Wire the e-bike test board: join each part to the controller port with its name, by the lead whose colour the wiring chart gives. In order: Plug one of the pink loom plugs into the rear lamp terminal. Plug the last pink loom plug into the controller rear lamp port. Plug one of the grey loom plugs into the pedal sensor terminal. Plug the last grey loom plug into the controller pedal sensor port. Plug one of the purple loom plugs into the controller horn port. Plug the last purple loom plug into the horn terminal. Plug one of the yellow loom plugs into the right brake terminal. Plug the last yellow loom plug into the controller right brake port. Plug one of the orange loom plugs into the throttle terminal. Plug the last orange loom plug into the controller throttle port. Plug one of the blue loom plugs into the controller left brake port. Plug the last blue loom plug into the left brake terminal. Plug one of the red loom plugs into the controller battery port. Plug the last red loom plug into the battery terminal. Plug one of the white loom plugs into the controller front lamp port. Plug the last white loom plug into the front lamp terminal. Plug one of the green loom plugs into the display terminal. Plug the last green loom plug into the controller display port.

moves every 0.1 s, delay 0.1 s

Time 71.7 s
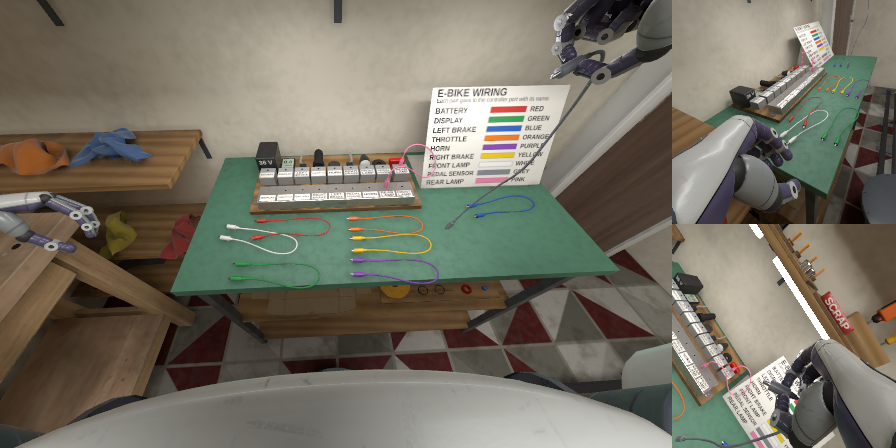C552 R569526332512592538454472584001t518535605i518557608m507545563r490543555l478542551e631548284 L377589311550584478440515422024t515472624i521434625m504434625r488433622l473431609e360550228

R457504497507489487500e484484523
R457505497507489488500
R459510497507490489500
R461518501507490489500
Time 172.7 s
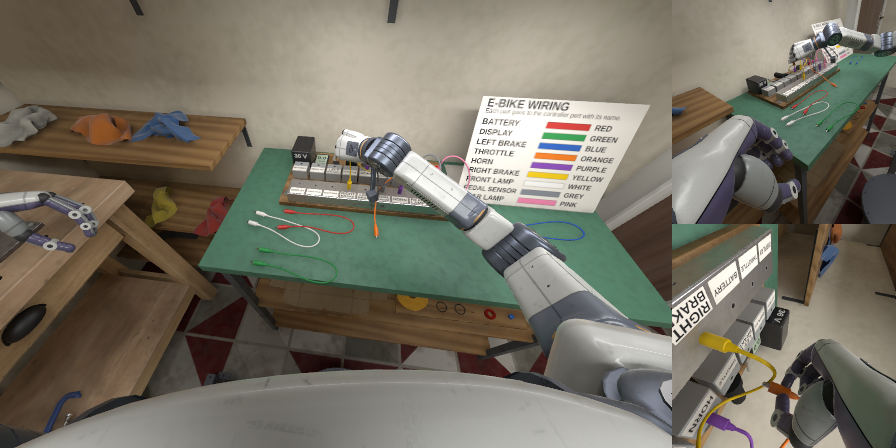C552 R513605403522551583403500525001t518535606i519556608m507545563r490543556l478542551e588596307 L377589311550584478440515422024t515472624i521434625m504434625r488433622l473431609e360550227

R500524520
R500513511
R500505505501500500500t502516491i504484490r500500499
R500501502t501512494i502488493m500500499r500501499l501501499
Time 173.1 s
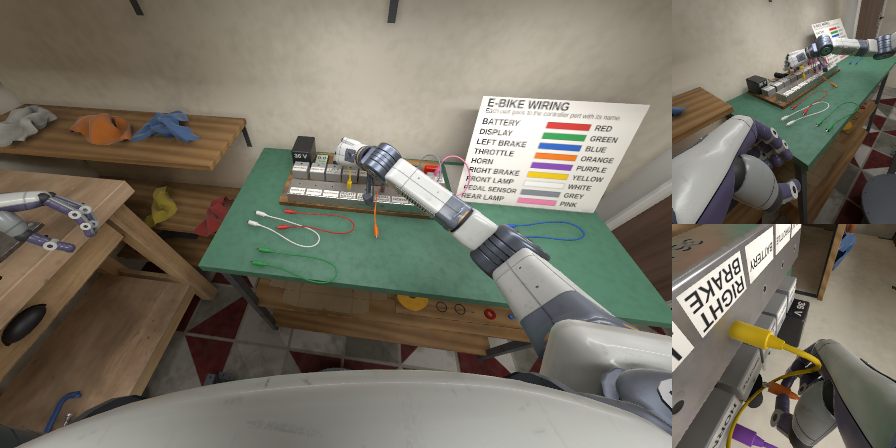C552 R513612408523550584403501526001t518535606i519556608m507545563r490543556l478542551e585597307 L377589311550584478440515422024t515472624i521434625m504434625r488433622l473431609e360550227

Rt501509496i502490495
hold
Rt501510495
hold
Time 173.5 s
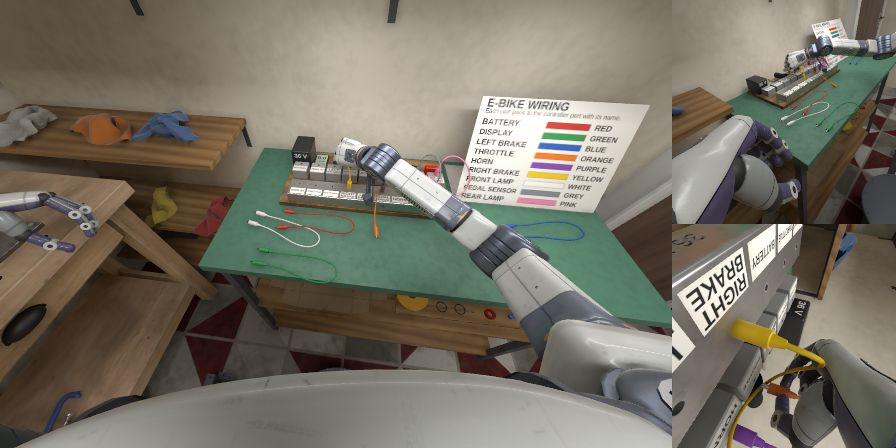C552 R513612408523550584403500526002t517534607i519556608m507545562r490544555l478542550e584597307 L377589311550584478440515422024t515472624i521434625m504434625r488433622l473431609e360550227

hold
hold
hold
hold
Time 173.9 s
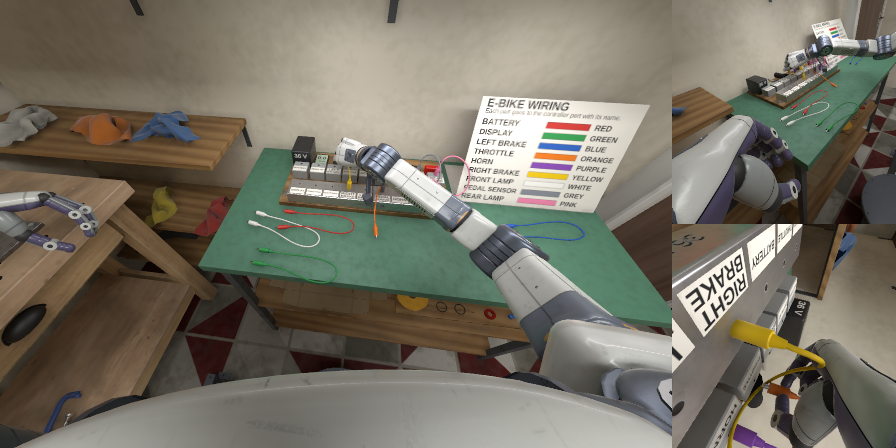C552 R513612408523550584403500526002t517534607i519556608m507545562r490544555l478542550e584597307 L377589311550584478440515421024t515472624i521434625m504434625r488433622l473431609e360550227

hold
hold
hold
hold
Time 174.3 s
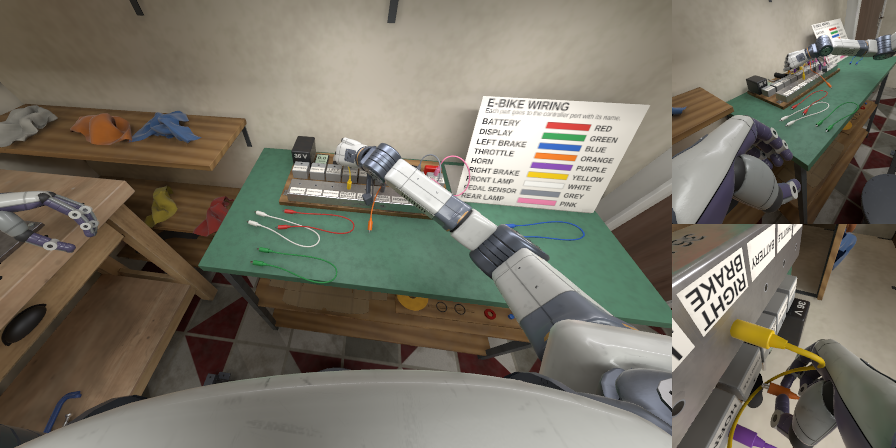C552 R513612408523550584403500526002t517534607i519556608m507545562r490544555l478542550e584597307 L377589311550584478440515421024t515472624i521434625m504434625r488433622l473431609e360550227

R500503500
R500505500
R500507500
R500506500
hold
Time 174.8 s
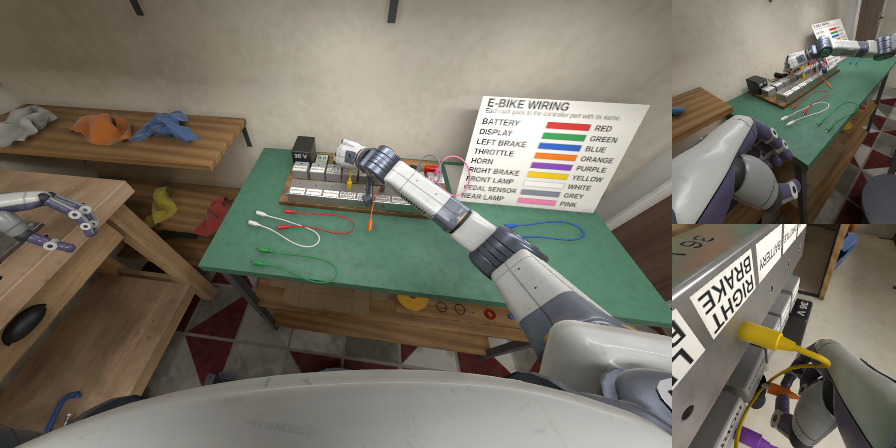C552 R513614408523550584403500526002t517534607i519556608m507545562r490544555l478542550e584598307 L377589311550584478440515421024t515472624i521434625m504434625r488433622l473431609e360550227

hold
hold
R500500501502500504500
R500500502503500509500
R501500501503500512500
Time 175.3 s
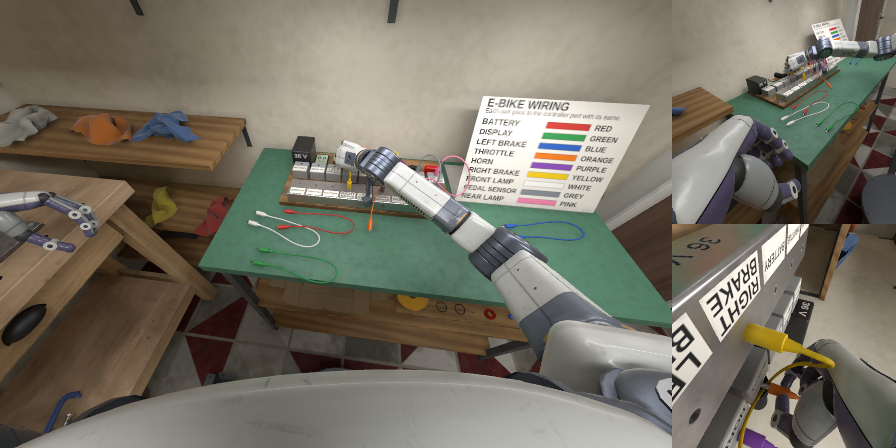C552 R513614409521549584403497526002t517534607i519556608m507545562r490544555l478542550e584599305 L377589311550584478440515421024t515472624i521434625m504434625r488433622l473431609e360550227

R503499501503500511500
R502500501503500507500
R501501501
R500503500
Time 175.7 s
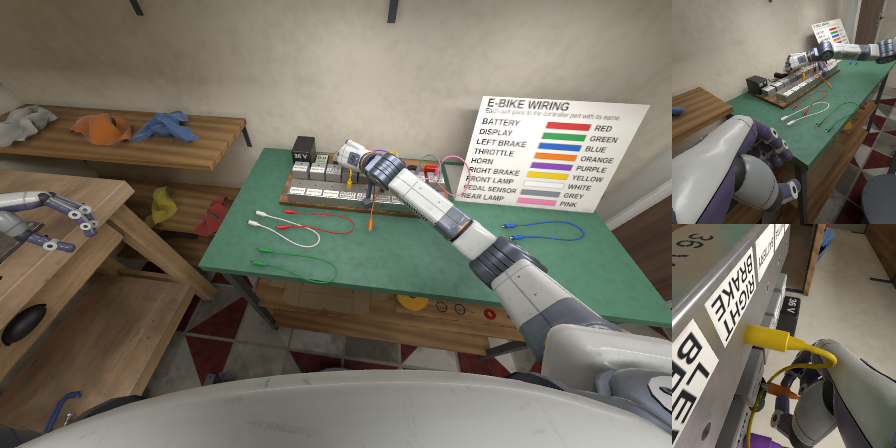C552 R513614409515549586405484526002t517534607i519556608m507545562r490544555l478542550e585602303 L377589311550584478440515421024t515472624i521434625m504434625r488433622l473431609e360550227

R500503500500500500500
R500504500
R500504500
hold
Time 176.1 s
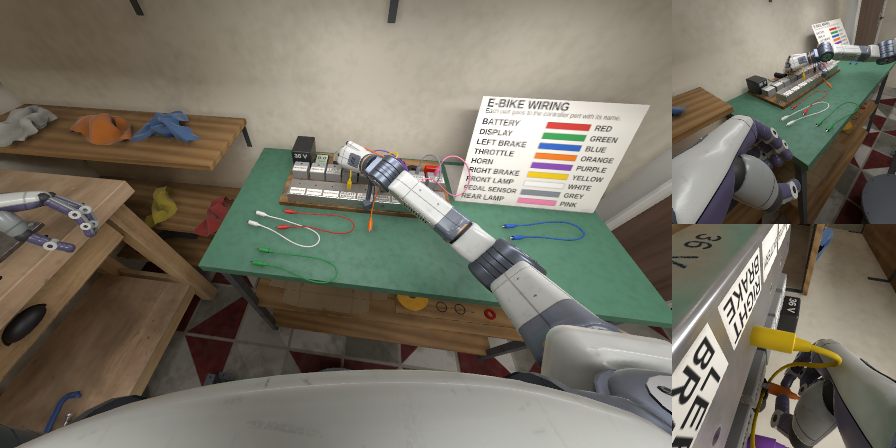C552 R513615409515549586405484526002t517534607i519556608m507545562r490544555l478542550e585603303 L377589311550584478440515421024t515472624i521434625m504434625r488433622l473431609e360550227

Rt502512493i502488493m500500501r499499501l500499501
Rt503514492i503487492
Rt503516491i502485490
Rt503518490i503483489
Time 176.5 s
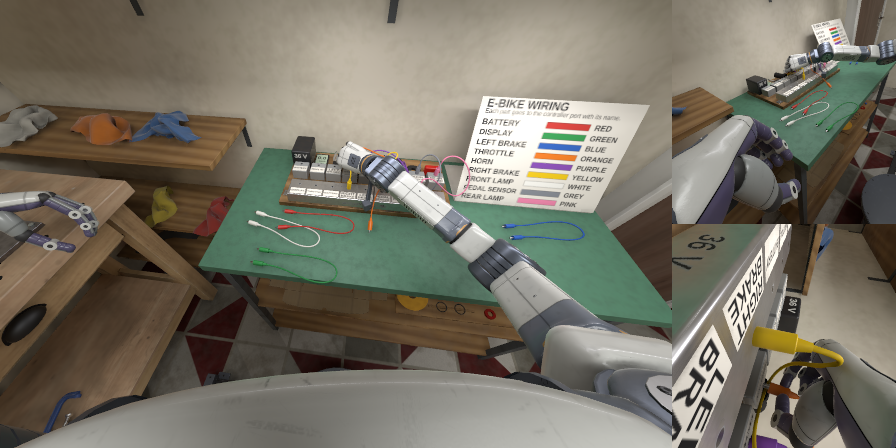C552 R513615409515549586405484526001t517534606i518556608m507545562r489543556l478542551e585603303 L377589311550584478440515422024t515472624i521434625m504434625r488433622l473431609e360550228

Rt503520488i504482487
Rt503520487i504481486
R499504499t503521487
R499506498
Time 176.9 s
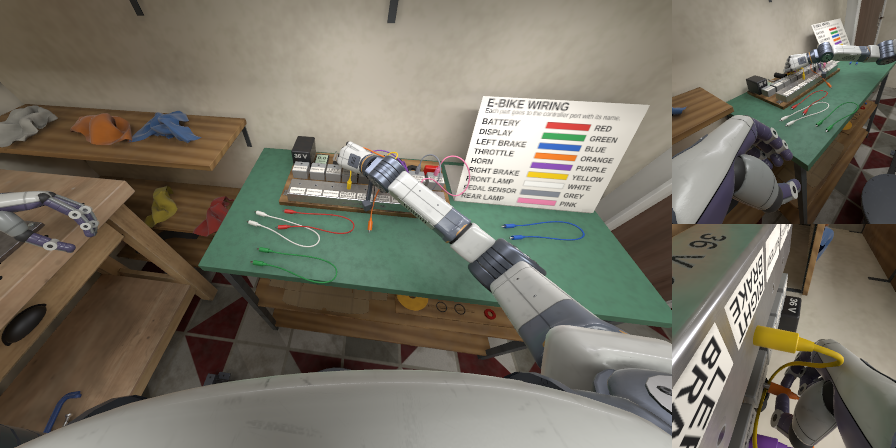C552 R513615409515549586405484526001t517535606i519556608m507545563r489543556l478541551e585603303 L377589311550584478440515422024t515472624i521434625m504434625r488433622l473431609e360550228

R498508497
R497509496
R497510496
R498511497
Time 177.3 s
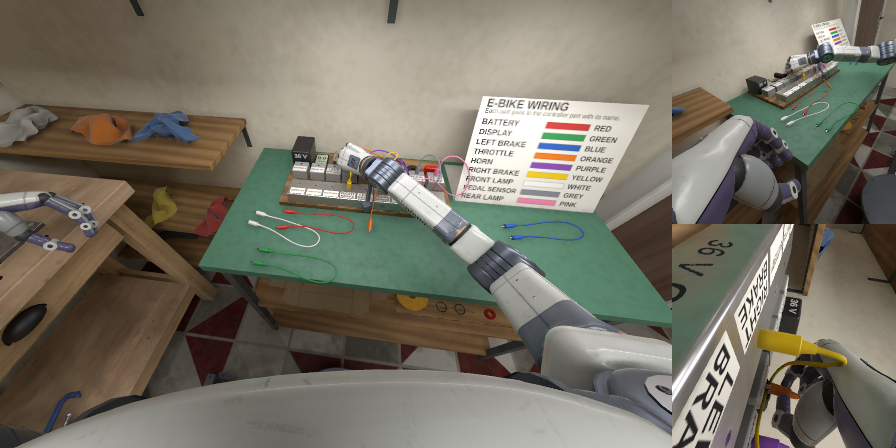C552 R513616409515548586405484526001t516535606i519556608m507545563r489543556l478541551e584604302 L377589311550584478440515422024t515472624i521434625m504434625r488433622l473431609e360550228

R499511497
R499511497
R499512498
hold
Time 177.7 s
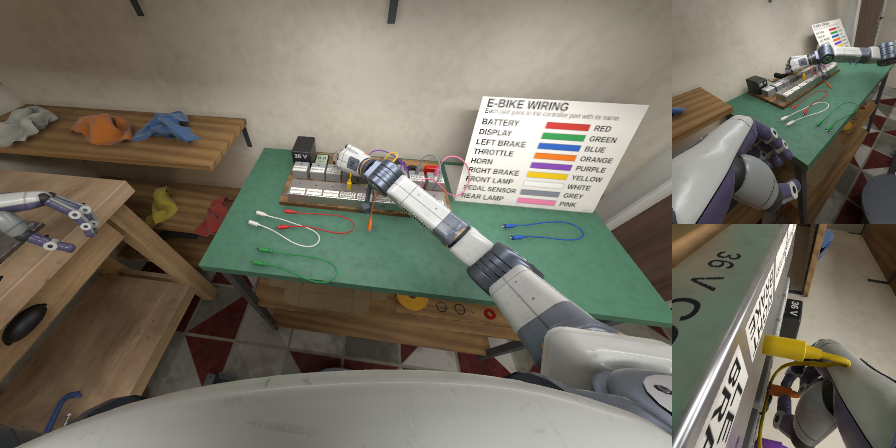C552 R513616408515548586405483526001t515535606i518556608m507545563r489543556l478541551e584605302 L377589311550584478440515422024t515472624i521434625m504434625r488433622l473431609e360550228

R500512498
R500512498
R500513499t508521487
hold
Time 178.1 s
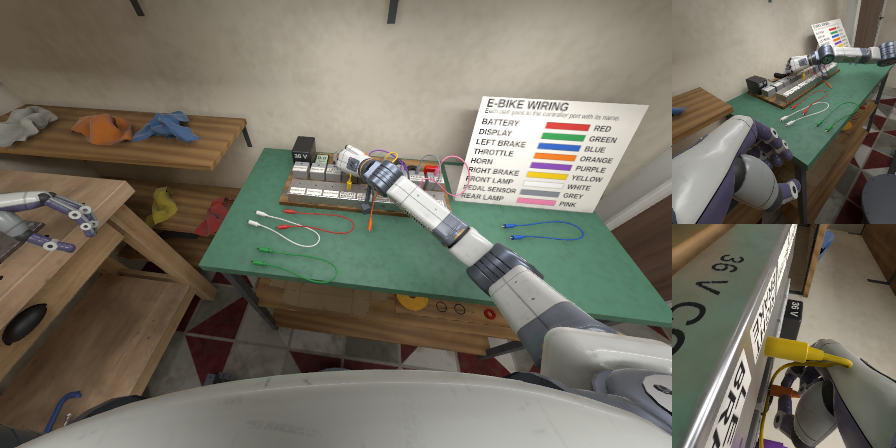C552 R513617408515548586405483526001t514535606i518556608m507545563r489543556l478541551e584605302 L377589311550584478440515422024t515472624i521434625m504434625r488433622l473431609e360550228

R500513499t506520487
R500513500
R500513500
hold
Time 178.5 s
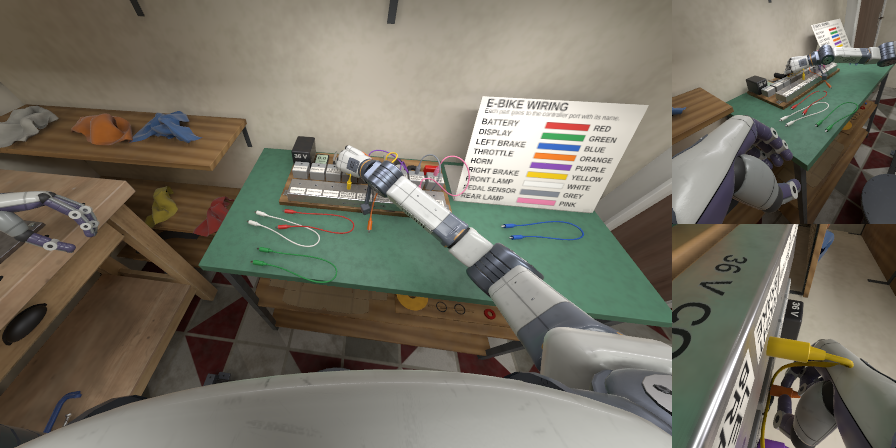C552 R513617408515548586405483526001t514535606i518556608m507545563r489543556l478541551e584605302 L377589311550584478440515422024t515472624i521434625m504434625r488433622l473431609e360550228

hold
hold
R500513499
R499514499
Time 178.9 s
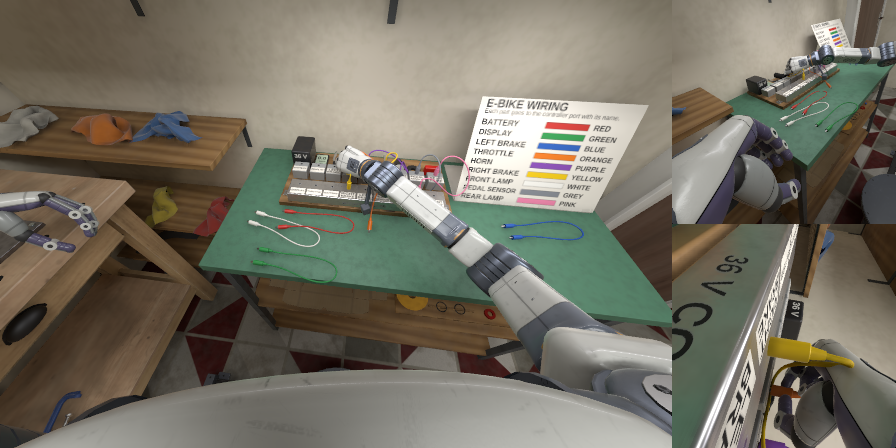C552 R513617408515548586405483525001t514535606i518556608m507545563r489543556l478541551e584605302 L377589311550584478440515422024t515472624i521434625m504434625r488433622l473431609e360550228

R499514498
R500514498
R500515498
R499515499
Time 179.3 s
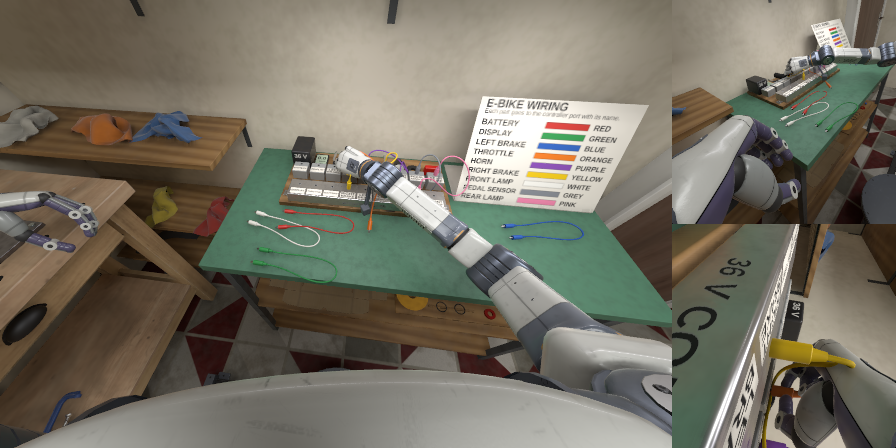C552 R513617408515548587405483525001t513535606i518556609m507545563r489543556l478541551e584605301 L377589311550584478440515422024t515472624i521434625m504434625r488433622l473431609e360550228

hold
R500515500
hold
hold
